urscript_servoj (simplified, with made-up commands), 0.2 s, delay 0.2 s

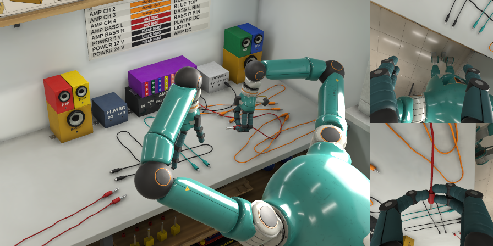R joints 129 97 -74 123 113 -87 -85, 437 -247 82, 11 15 -98, -79 62 1, 6, tips 0 -12 129, 12 10 130, -12 11 131. L joints 157 74 -73 105 -47 113 -14, 372 167 258, 0 0 -100, 0 -100 0, 126, tips 0 75 145, 12 -74 147, -12 -74 147. Torso joints 323. Base. Camera -384 1224 1231, 49 -67 -56, -80 -59 2
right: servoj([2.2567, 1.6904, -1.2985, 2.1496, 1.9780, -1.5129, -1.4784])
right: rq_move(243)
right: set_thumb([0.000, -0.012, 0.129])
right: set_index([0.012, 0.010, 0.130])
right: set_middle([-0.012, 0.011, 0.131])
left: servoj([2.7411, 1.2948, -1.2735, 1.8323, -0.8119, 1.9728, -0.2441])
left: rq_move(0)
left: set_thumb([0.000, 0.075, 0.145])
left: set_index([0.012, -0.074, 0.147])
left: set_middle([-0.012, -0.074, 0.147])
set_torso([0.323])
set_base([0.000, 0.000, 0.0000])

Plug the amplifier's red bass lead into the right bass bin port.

right: servoj([2.2884, 1.6762, -1.2673, 2.1182, 2.0058, -1.5711, -1.4735])
right: rq_move(255)
right: set_thumb([0.000, -0.001, 0.123])
right: set_index([0.012, 0.002, 0.126])
right: set_middle([-0.012, 0.001, 0.126])
